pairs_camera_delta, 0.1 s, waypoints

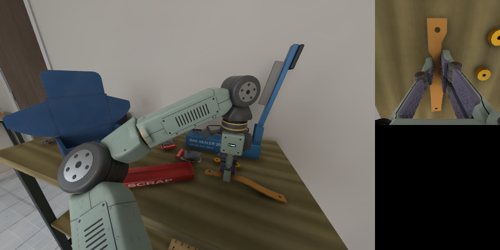R 121 148 383, 0 94 35, 33 -33 89, 11. Base. Camera 1386, 0 -94 -35

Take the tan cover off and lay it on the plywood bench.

position x=+0 y=+23 z=+8 rotation rx=+0.3 ry=+0.0 rz=-0.2 grip=+25 | base forward=+0 left=+0 turn_left=+0.0
